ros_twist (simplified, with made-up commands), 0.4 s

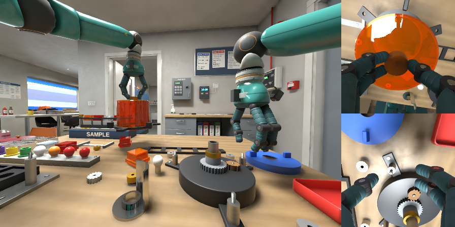R 527 -75 85, 1 -2 -100, -93 -38 -1, 53, tips 0 -38 146, 12 33 147, -12 32 147. L 609 332 226, 0 0 -100, 37 -93 0, 25, tips 0 21 145, 12 -21 146, -12 -23 147. Base. Camera 186 28 164, 95 31 -3, 31 -95 0

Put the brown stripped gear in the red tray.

right_twist: {linear: {x: -0.069, y: 0.070, z: 0.007}, angular: {x: -0.01, y: 0.01, z: 0.14}}
right_gripper: {position: 0.047}
right_thumb: {thumb_x: 0.000, thumb_y: 0.017, thumb_z: 0.001}
right_index: {index_x: 0.000, index_y: 0.001, index_z: 0.001}
right_middle: {middle_x: 0.000, middle_y: 0.001, middle_z: 0.001}
left_twist: {linear: {x: 0.000, y: 0.000, z: 0.000}, angular: {x: 0.00, y: 0.00, z: 0.00}}
left_gripper: {position: 0.010}
left_thumb: {thumb_x: 0.000, thumb_y: 0.000, thumb_z: 0.000}
left_index: {index_x: 0.000, index_y: 0.000, index_z: 0.000}
left_middle: {middle_x: 0.000, middle_y: 0.000, middle_z: 0.000}
cmd_vel: {linear: {x: 0.000, y: 0.000}, angular: {z: 0.000}}
